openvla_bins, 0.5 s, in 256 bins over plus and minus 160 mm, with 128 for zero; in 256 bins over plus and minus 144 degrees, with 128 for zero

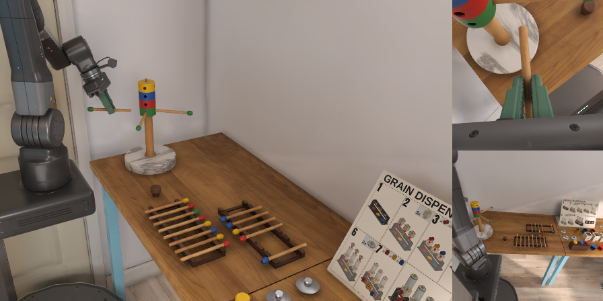R -395 -141 1550, 38 84 39, -4 44 -90, 9. Camera 800, 2 -90 -44

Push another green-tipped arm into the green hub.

134 122 169 128 129 128 0
